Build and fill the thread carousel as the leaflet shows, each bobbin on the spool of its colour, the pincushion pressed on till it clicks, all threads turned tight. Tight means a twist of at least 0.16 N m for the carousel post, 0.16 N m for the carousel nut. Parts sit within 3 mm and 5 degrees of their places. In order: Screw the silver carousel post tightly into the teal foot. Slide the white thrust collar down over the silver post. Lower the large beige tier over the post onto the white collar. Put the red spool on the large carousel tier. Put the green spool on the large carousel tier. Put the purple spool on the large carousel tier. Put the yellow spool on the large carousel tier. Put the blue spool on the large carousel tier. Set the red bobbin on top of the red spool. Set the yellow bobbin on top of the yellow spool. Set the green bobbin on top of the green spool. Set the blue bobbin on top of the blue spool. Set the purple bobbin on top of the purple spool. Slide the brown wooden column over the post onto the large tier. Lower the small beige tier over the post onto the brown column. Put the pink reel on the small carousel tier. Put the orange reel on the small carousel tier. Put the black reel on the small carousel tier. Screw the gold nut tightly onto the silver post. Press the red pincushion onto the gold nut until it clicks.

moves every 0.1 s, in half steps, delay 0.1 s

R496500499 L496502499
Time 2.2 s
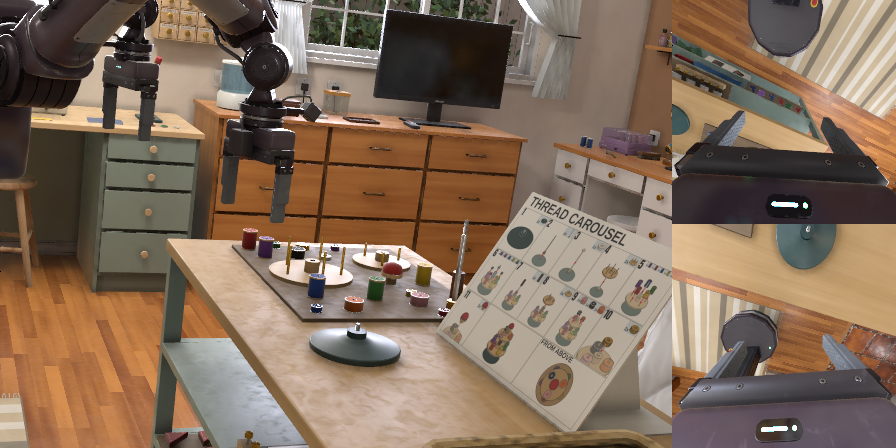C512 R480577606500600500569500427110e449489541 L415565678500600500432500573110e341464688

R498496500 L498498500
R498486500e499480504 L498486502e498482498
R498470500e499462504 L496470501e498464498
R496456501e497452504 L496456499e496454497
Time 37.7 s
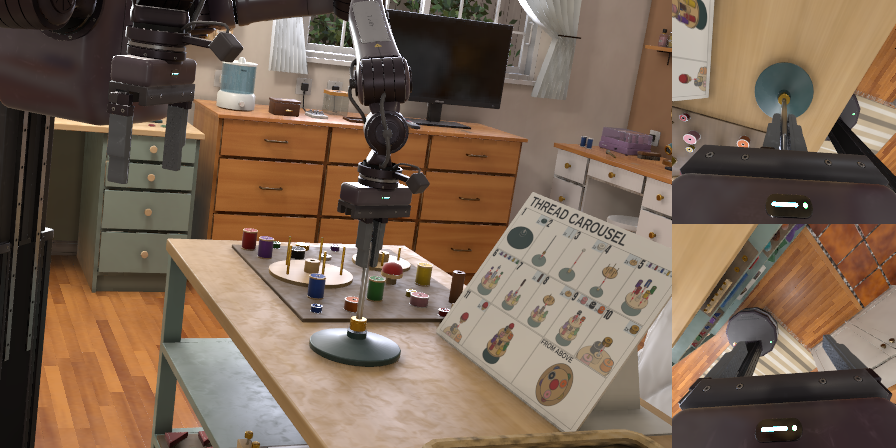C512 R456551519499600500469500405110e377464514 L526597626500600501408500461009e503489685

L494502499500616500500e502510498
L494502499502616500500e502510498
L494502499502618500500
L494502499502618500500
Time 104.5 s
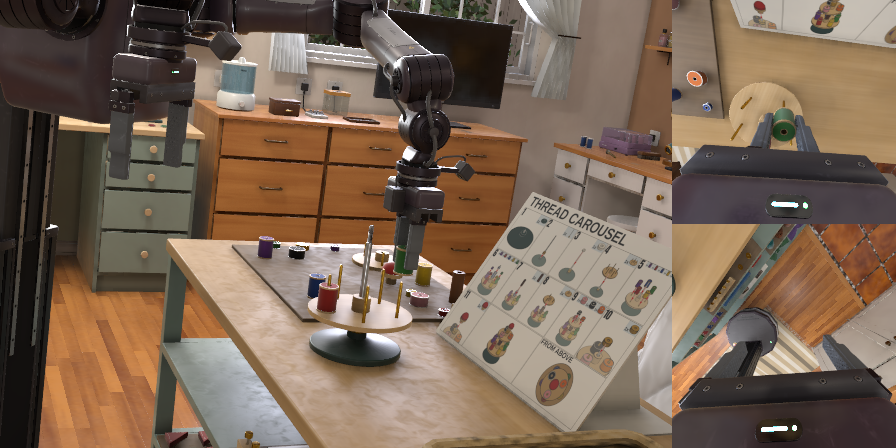C512 R455551525499600500468500405110e376463521 L541594622501600499539499408030e505500683

hold
hold
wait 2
L494504501
L494506499
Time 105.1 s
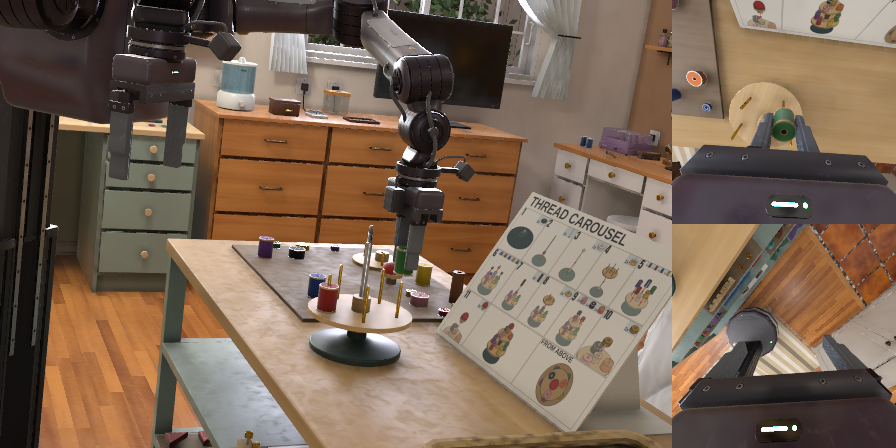C512 R455551525499600500468500405110e376463521 L541594622501600500539499408030e505500683

L494512499
L494518501
L494528501
L496536501
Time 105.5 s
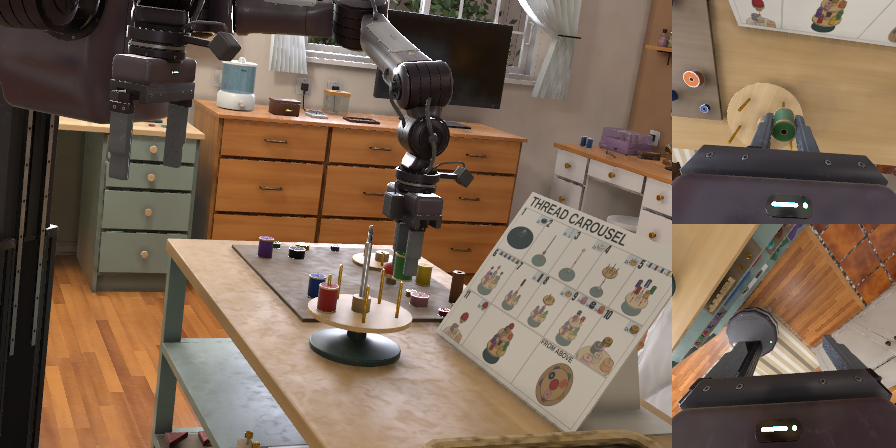C512 R455551525499600500468500405110e376463521 L541598622501600500539499408030e505503683

L496546501
L494552501
L494550501
L494542499500500500511
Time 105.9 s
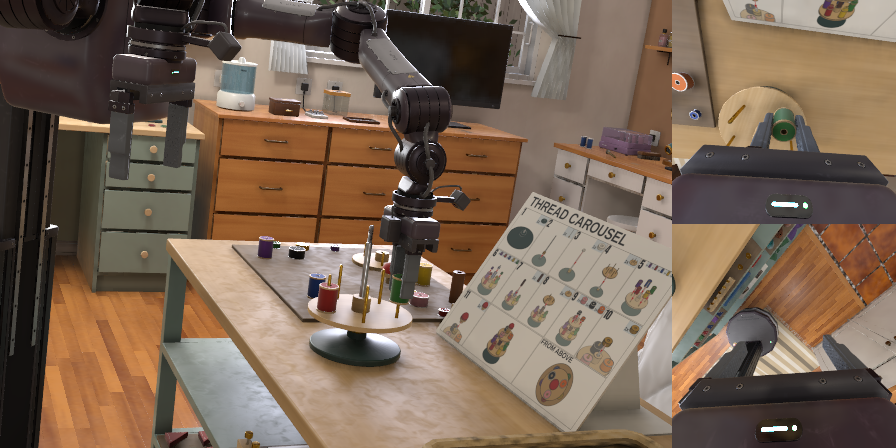C512 R455551525499600500468500405110e376463521 L541608622500600500539500408030e505508681

L494528499
L494516501
L494506501
hold
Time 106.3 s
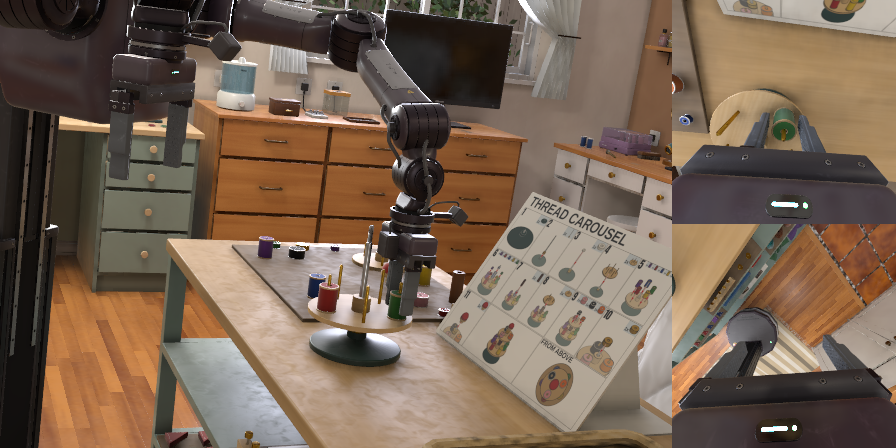C512 R455551525499600500468500405110e376463521 L541612622501600500539499408041e505511680

hold
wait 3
L496488501
L494472501502498500507
L491452504500500500500
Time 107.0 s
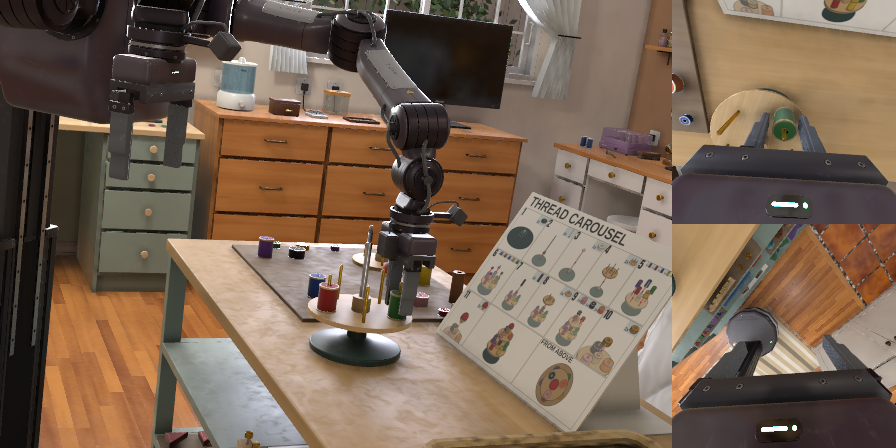C512 R455551525499600500468500405110e376463521 L541610622501600500540499408041e505509681

L487440512500502500500
L479440533502504500500e500466533
L467452552502506500500e497468556
L457472573500508500500e492482580
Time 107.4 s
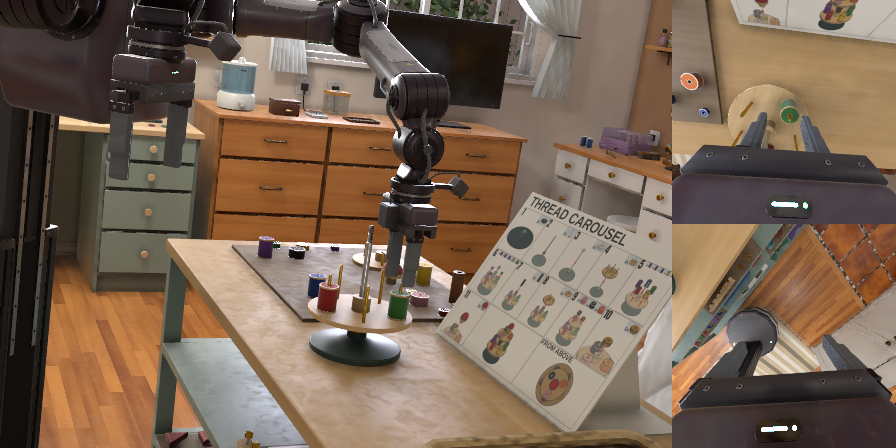C512 R455551525499600500468500405110e376463521 L539598627501600500537500407048e505501691

L450490588500510502500e485494593
L446502597502512502500e479500596
L446508597502512500500e471504592
L444512595500512500500e463506591
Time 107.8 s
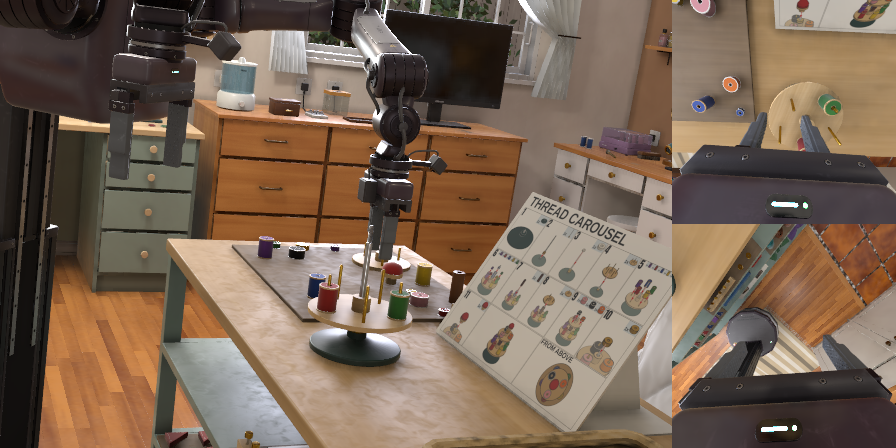C512 R455551525499600500468500405110e376463521 L529596647501600500530499405048e500499713

L444516595502512502500
L446518595502512502500
L446522595502512500500
L446522595500512500500
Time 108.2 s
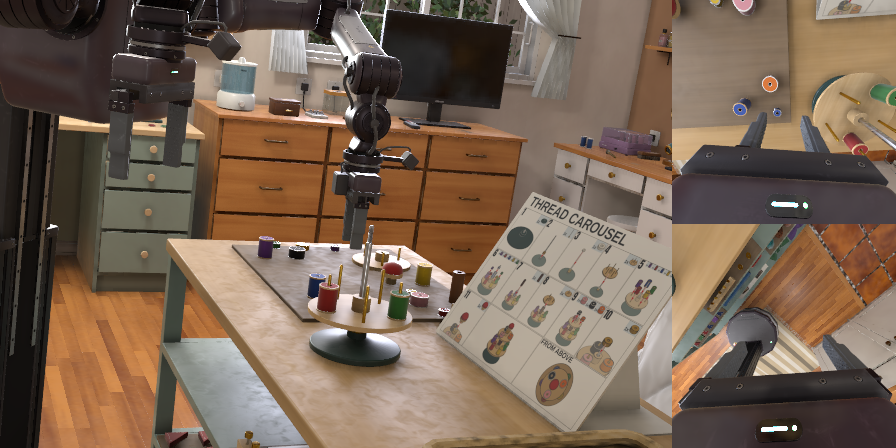C512 R454551525499600500468500405110e376463521 L518599669500600499521499402048e488502733

L446520595500512500500
L446520595502512500500
L444520595502512500500
L444522595500512500500
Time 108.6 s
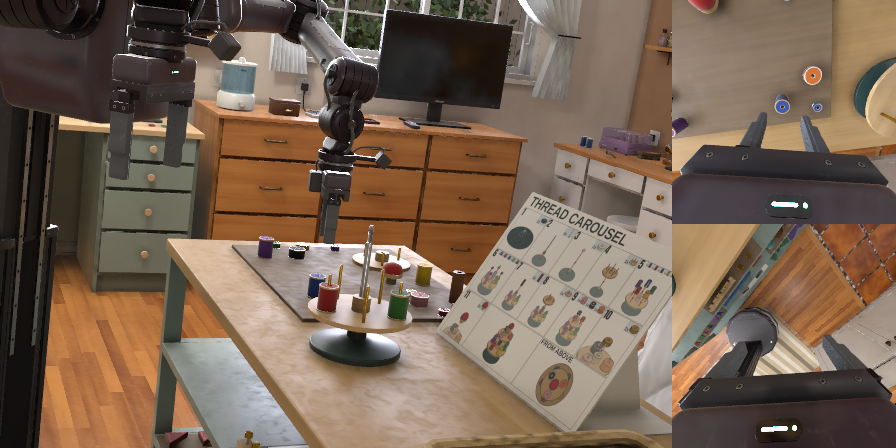C512 R454551525499600500468500405110e376463521 L507604690501600499511499401048e468507751

L444522595500512500500
L446520597502512500500
L446520597502510502500e412504523
L446522597502510500500
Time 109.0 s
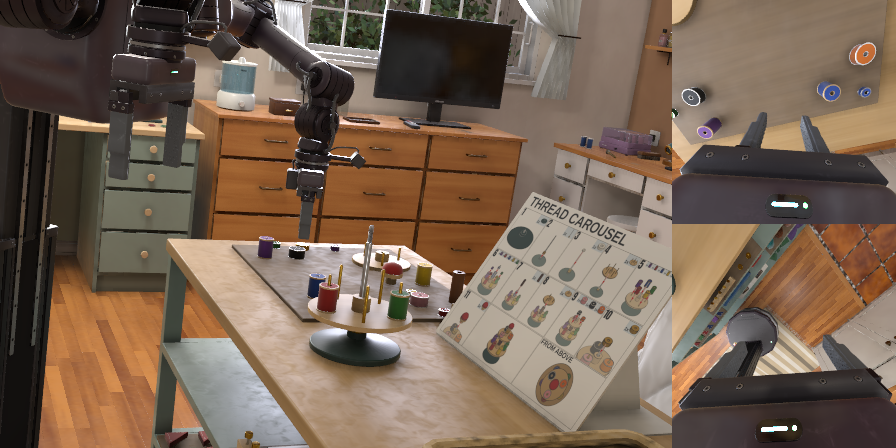C512 R454551525499600500468500405110e376463521 L496608711501600499502499400048e441511760

L446522597500512500500
L448520594500512500500
L449518590500512500500
L456516577500510500500e470498496
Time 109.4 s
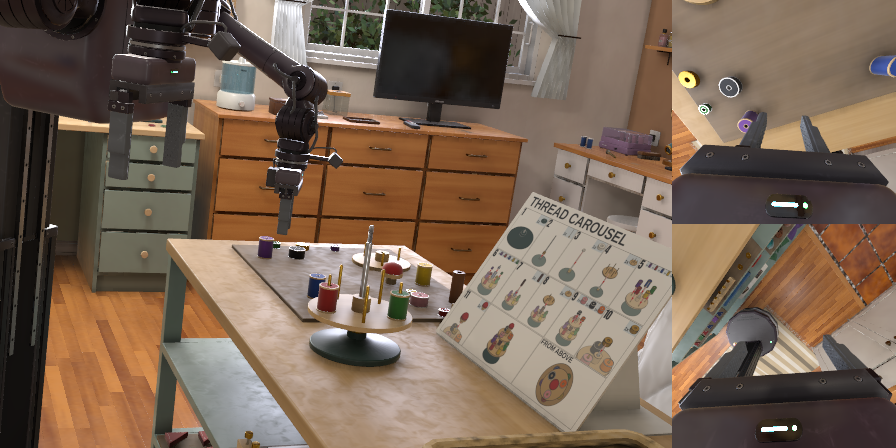C512 R454551525499600500468500405110e376463521 L485612733500600499494499400048e419509760

L464514558500508500500e490502498
L476510536e510504502
L486506520502504500500
hold
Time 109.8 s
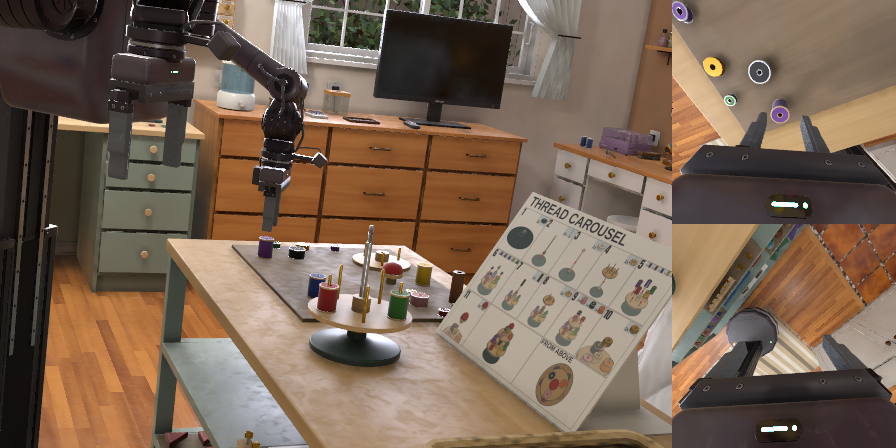C512 R454551525499600500468500405110e376463521 L480615744500600499489499401048e412508759

hold
hold
L494500499
L494502499
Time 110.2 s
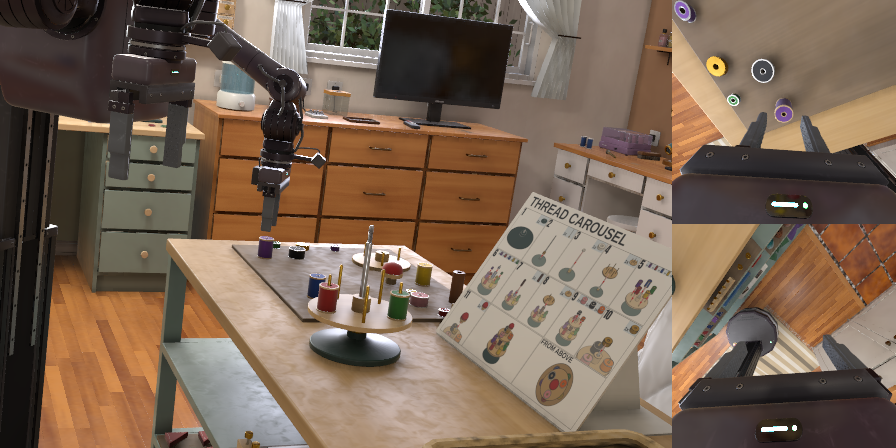C512 R454551525499600500468500405110e376463521 L479615745500600500488500401048e412508759

L494510499
L494520499
L496532499
L496542499
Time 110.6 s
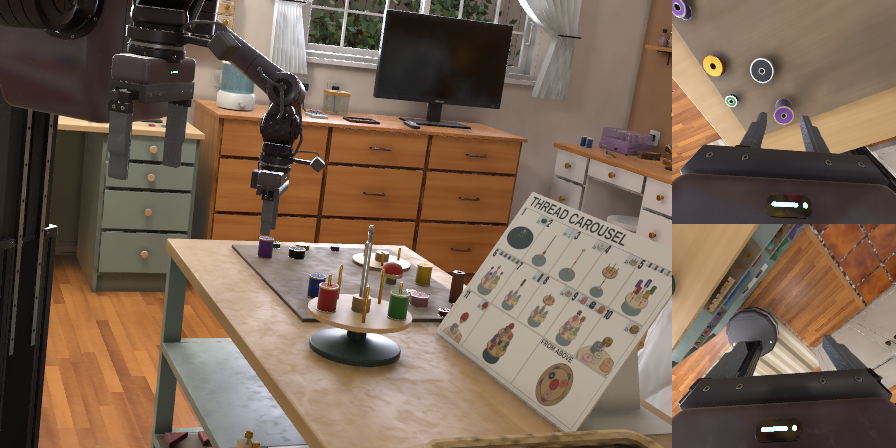C512 R454551525499600500468500405110e376463521 L479619745500600500488500401048e415508759

L496544499
L494538499500500498460e549514508
L492526498500500498460e542516504
L494514499500500500460
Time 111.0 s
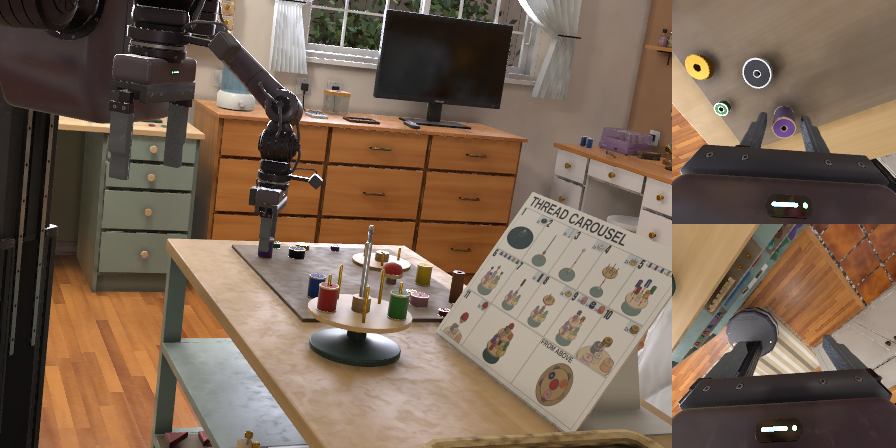C512 R455551525499600500468500405110e376463521 L479627745500600500488500401048e419510760

hold
L496502497498500500460
L494502499498500500469
L494502499
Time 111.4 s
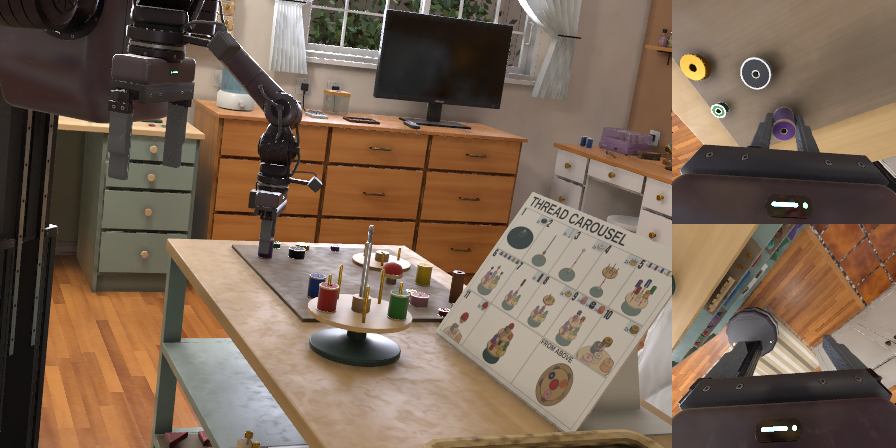C512 R454551525499600500468500405110e376463521 L479627745500600499488499401030e419510760

hold
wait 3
L497490495
L498478487
L504468470
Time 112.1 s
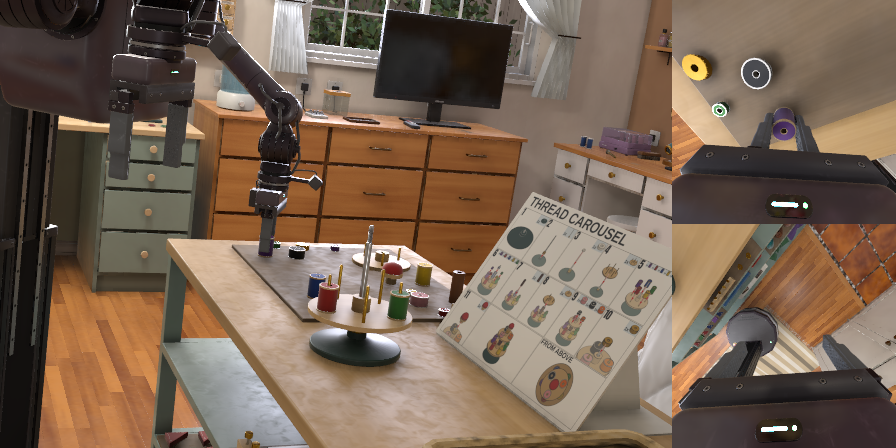C512 R454551525499600500468500405110e376463521 L480625744500600499489499401030e418509760

L513462447
L525462419e568514508
L533466398e595518507
L538468385e624510503
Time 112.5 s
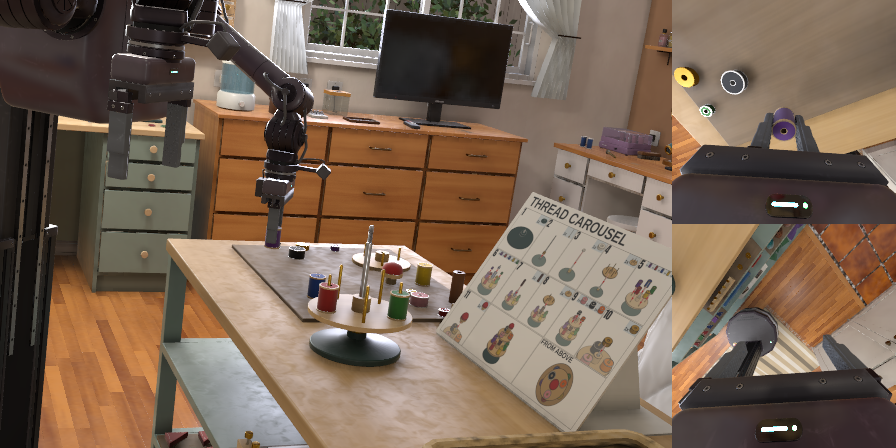C512 R454551525499600500468500405110e376463521 L485617728501600499489499401030e425511761

L539468377e644504493
L540468375
L540468375
L540468373
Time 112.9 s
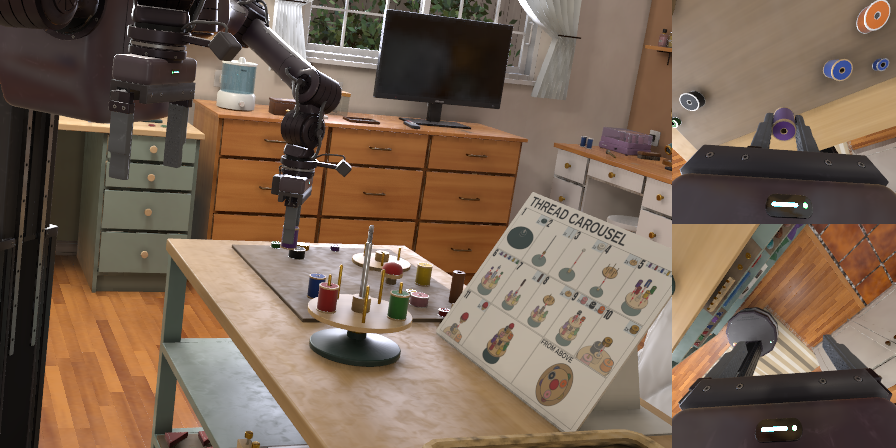C512 R455551525499600500468500405110e376463521 L495609701500600499488499401030e455510757

L540468371500500500500
L540466371
L540466371e618474401
L540468373e601472392
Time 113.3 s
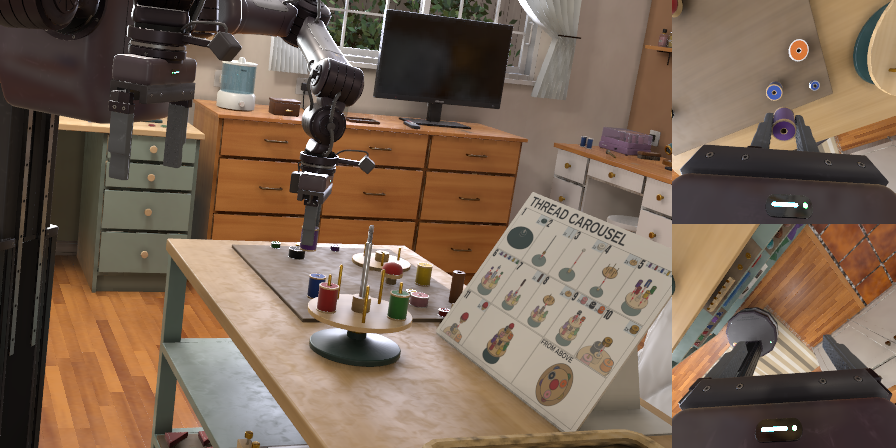C512 R455551525499600500468500405110e376463521 L504602674500600499488499401030e484505738

L540468375
L537470379
L531476388e549482400
L525482407e534474415
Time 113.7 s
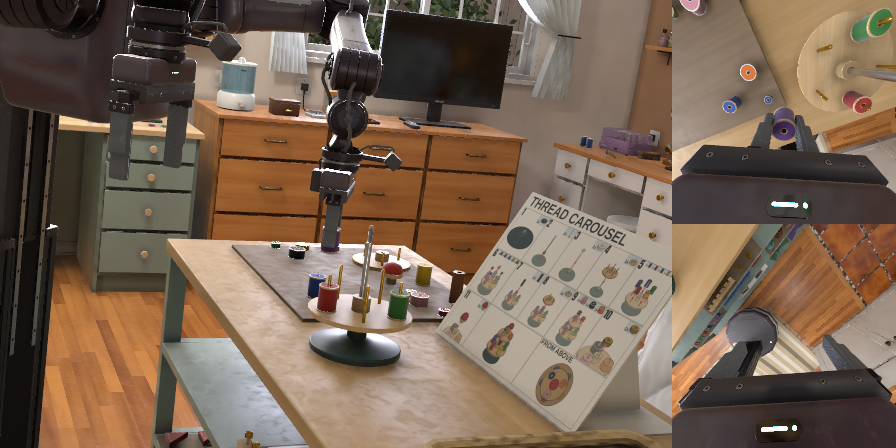C512 R455551525499600500468500405110e376463521 L513596648500600500488500401030e500500714

L520486431e520484433
L513494456
L503500476
hold
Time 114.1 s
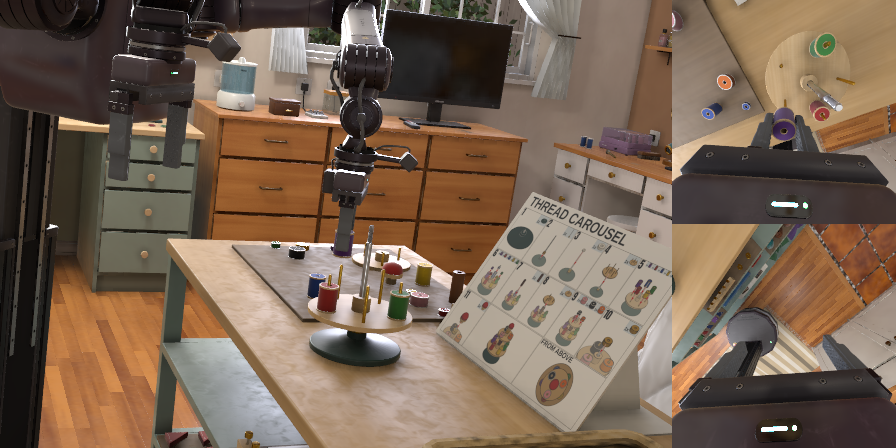C512 R455551525499600500468500405110e376463521 L517594637500600499488499401030e503497703

L496502497
hold
hold
hold
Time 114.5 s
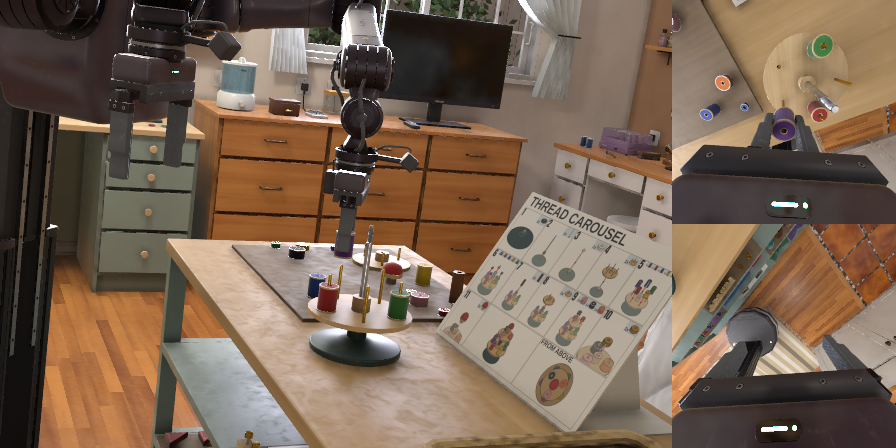C512 R454551525499600500468500405110e376463521 L517594637500600499488499401030e503497703

hold
hold
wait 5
L496504497
L496508497
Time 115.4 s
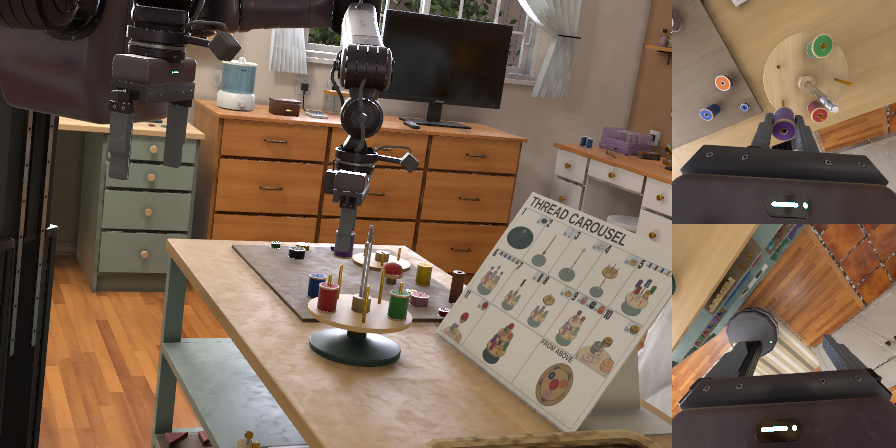C512 R455551525499600500468500405110e376463521 L517594637500600499488499401030e503497703

L496512499
L496518499
L494526499
L494536499
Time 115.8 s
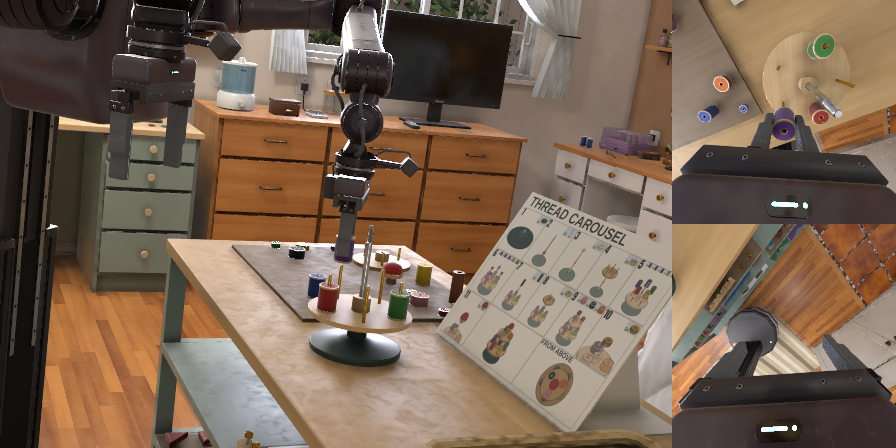C512 R455551525499600500468500405110e376463521 L517597637500600499488499401030e503499702

L496546497
L496552497
L494548499
L496540499500500498511
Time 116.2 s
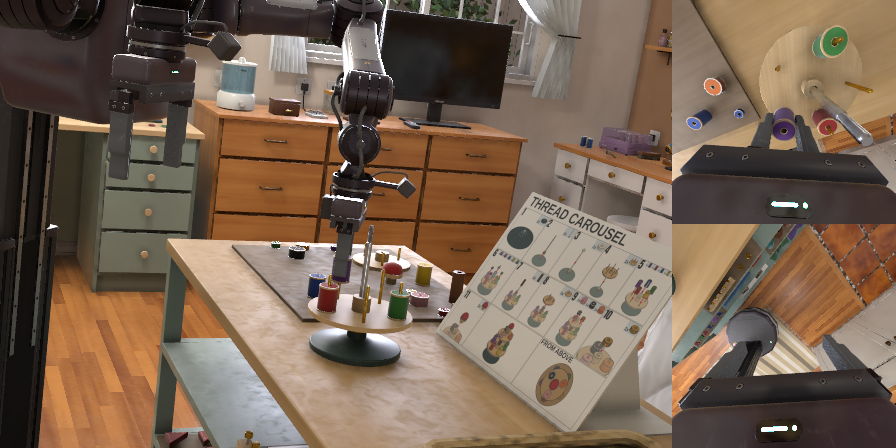C512 R455551525499600500468500405110e376463521 L517607637500600499488499401030e504505701

L496528497
L494516499
hold
hold
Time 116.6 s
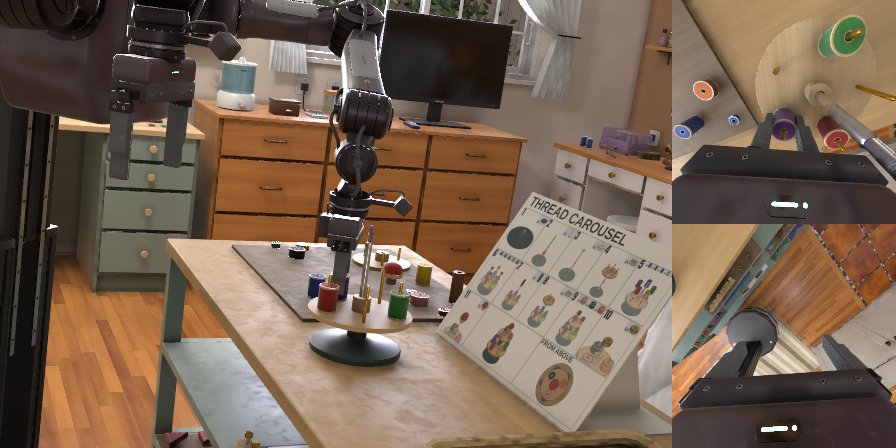C512 R455551525499600500468500405110e376463521 L517612637501600499488499401035e504507700

hold
hold
hold
L496486497
L496468499502500500507
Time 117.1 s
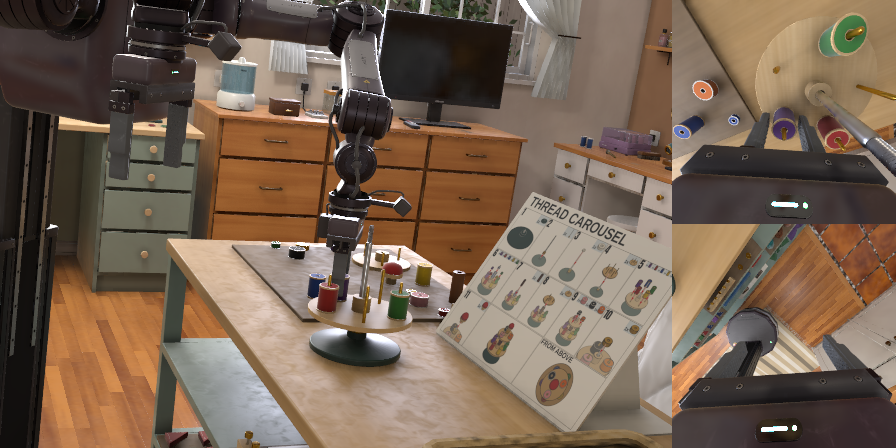C512 R455551525499600500468500405110e376463521 L517611637501600499488499401041e504506700

L499446504e495468513
Re547472510 L503434515
L513442537
L523462558
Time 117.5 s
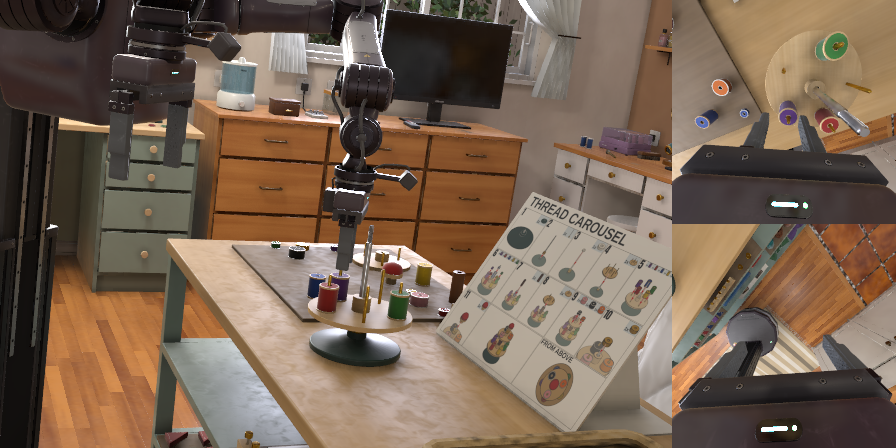C512 R454551525499600500468500405110e376463522 L519598641501600500488500401048e502498706

L533490580
L540508594
L541518598
L542522596
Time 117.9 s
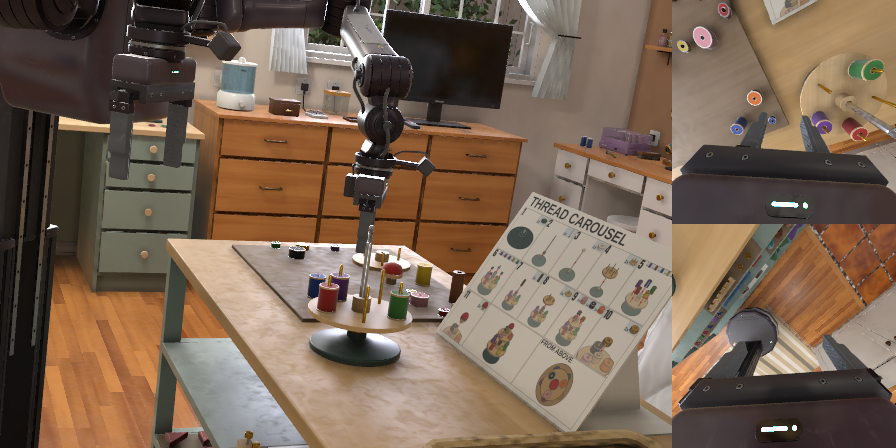C512 R455551525499600500468500405110e376463522 L528599661500600499488499401048e496499721

L542524596500498500500
L539524598
L539524598e488508518
L539524598
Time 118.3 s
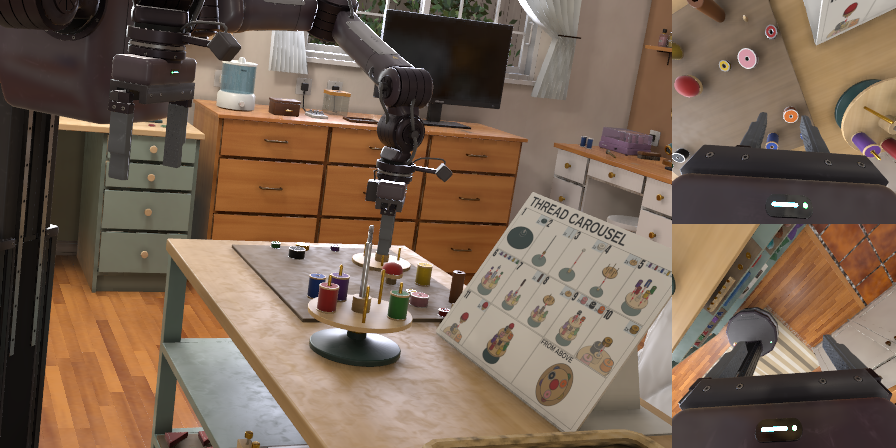C512 R454551525499600500468500405110e376463522 L538604682500600499489499401048e490501731

L542522596
L539522598e505530495
L540522596
L537524597
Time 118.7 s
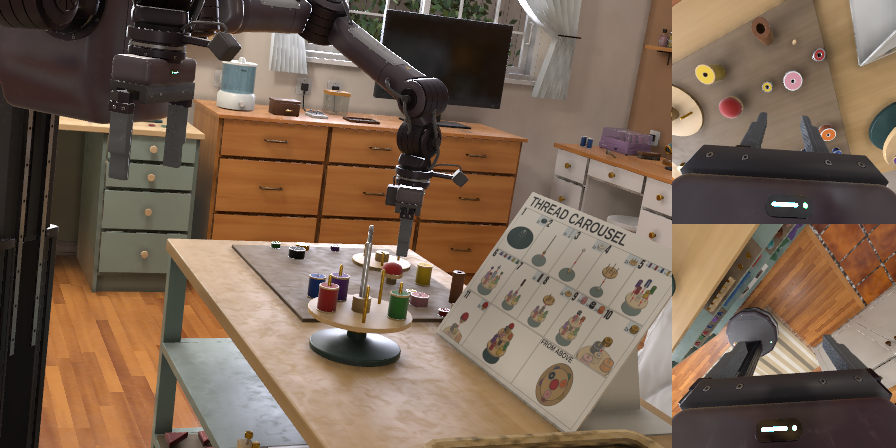C512 R454551525499600500468500405110e376463522 L549609704500600499489499401048e486504736

L538522595502500500500
L534520595e535534456
L528518581500500500500
L518518563
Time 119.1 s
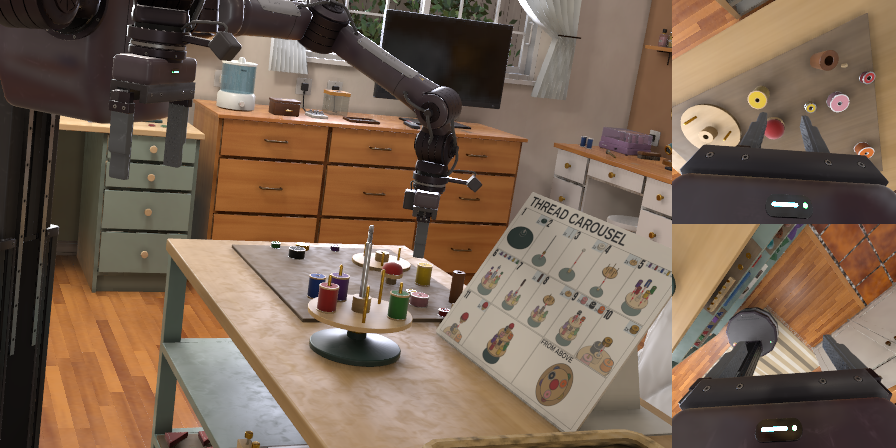C512 R455551525499600500468500405110e376463522 L558614724499600499489499401048e488508734

L507510536500502500500
L495504515
L484504497
hold
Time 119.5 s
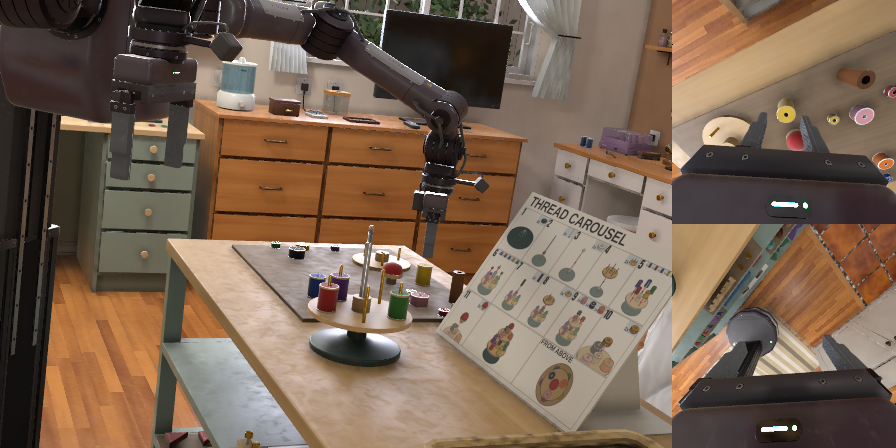C512 R455551525499600500468500405110e375463521 L563615732501600500489500401048e489509733

hold
hold
L474514476499506506500
L473524474
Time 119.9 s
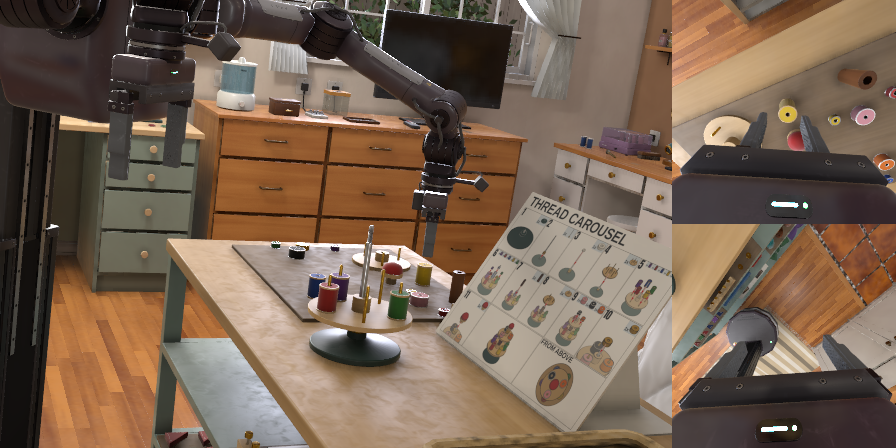C512 R454551525499600500468500405110e375463522 L562615732501600500489500401048e490510732

L475538474497506505500
L474548476497506505500
L473550480
L473548480499504504460
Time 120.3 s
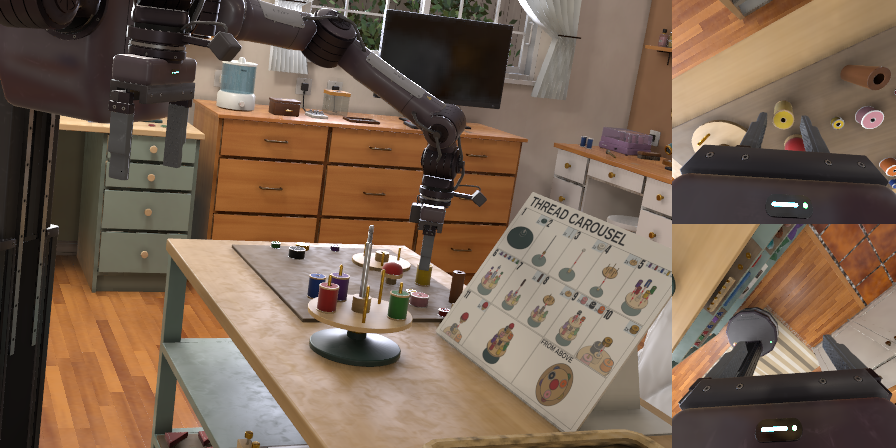C512 R455551525499600500468500405110e376463522 L561624730499600499487499401048e492514729

L473534482499504504460
L474520478497504504460
hold
L467508473
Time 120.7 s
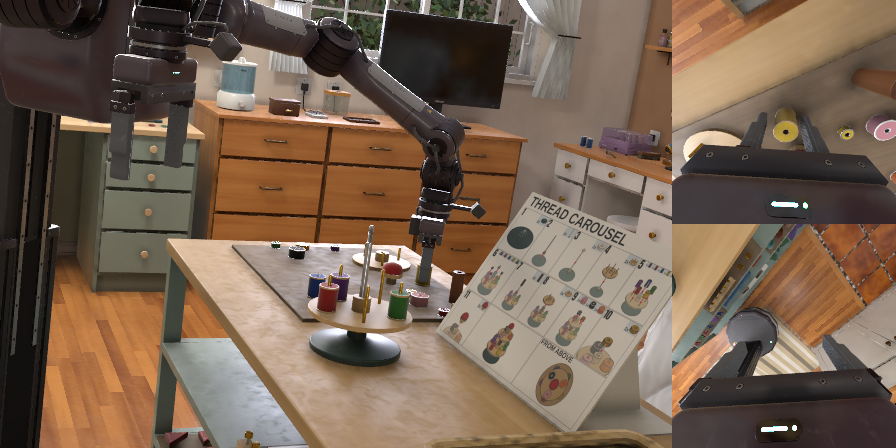C512 R455551525499600500468500405110e375463522 L562627732499600500488500401041e493517727

L465508470497506505460
hold
hold
hold
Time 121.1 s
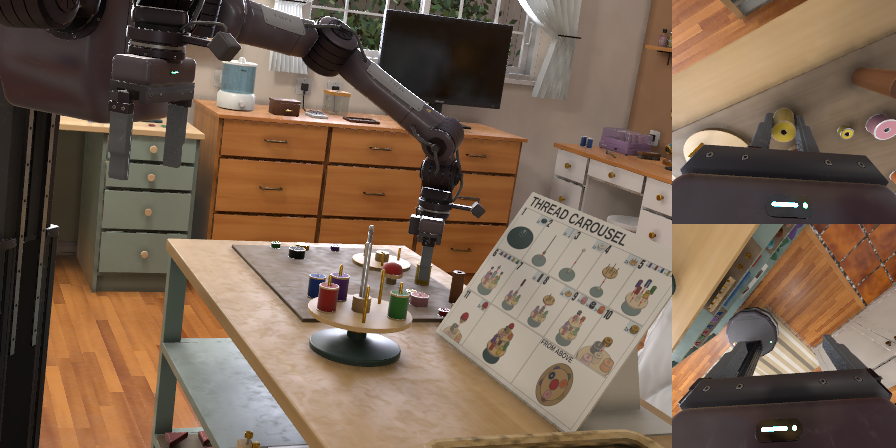C512 R454551525499600500468500405110e375463522 L562627731499600500488500401030e493516727

L469510473
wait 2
L469500471
L470490467
L472476458499506504500
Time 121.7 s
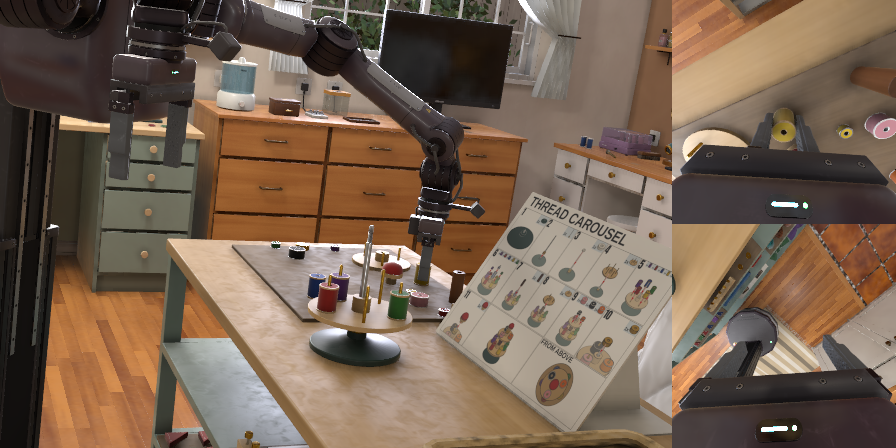C512 R455551525499600500468500405110e376463522 L562626731499600500488500401030e492515728

L469470443499508504500
L466466424499510504500
L464466405499514504500
L463468389499516504500
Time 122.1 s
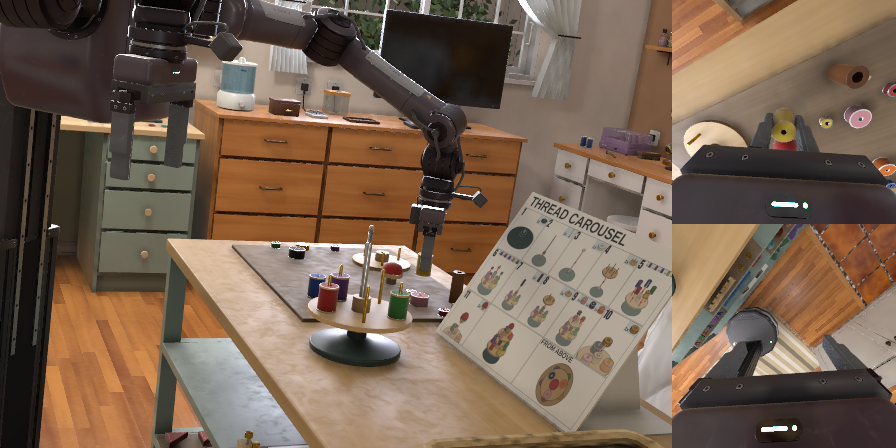C512 R455551525499600500468500405110e375463521 L560618721500600500485500401030e491510731

L463472382497516504500
L466474385500514502500
L473474392500514500500e538492444
L478472396500512502500
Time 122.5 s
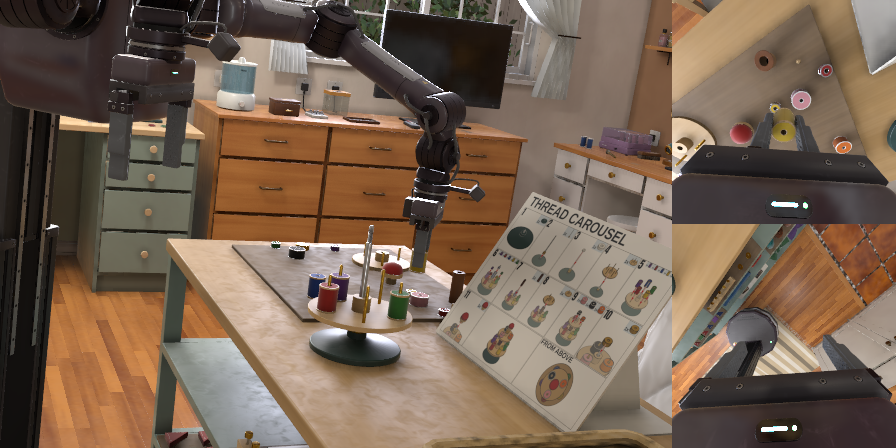C512 R454551525499600500468500405110e376463522 L554612696499600500473500404030e493507727

L480470396500512502500
L476472395500512500500
L476472395500512500500
L474470395500512500500
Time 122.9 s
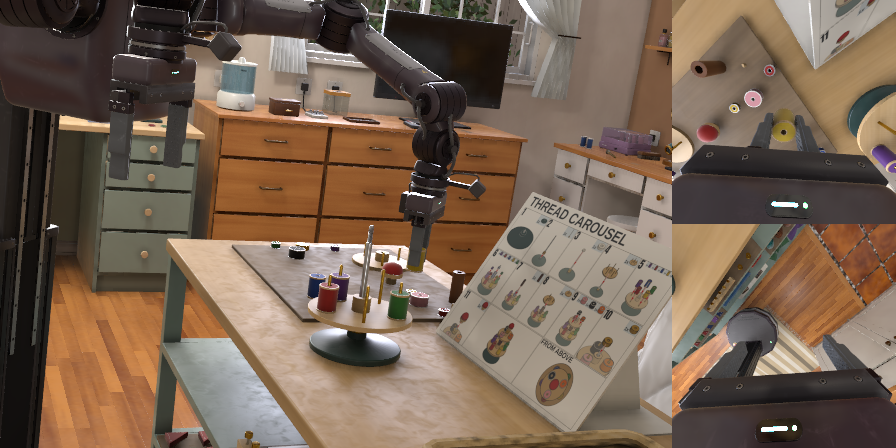C512 R455551525499600500468500405110e376463521 L551605673499600500464500407030e499504717

L474470395500512500500
L474470395500512500500
L476472395500512502500
L476472395500512502500e520492412
